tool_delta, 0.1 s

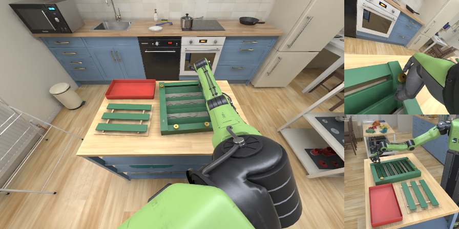R 225 533 695, 0 100 0, 69 0 73, 23, tips 16 20 106, 16 74 108, 6 43 75, -10 40 66. Base. Head -35 52. Camera 585, 0 79 62, 100 0 0

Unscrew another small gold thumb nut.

R500500500500500500493t501505500i501495500m500500500r500500500 E500500
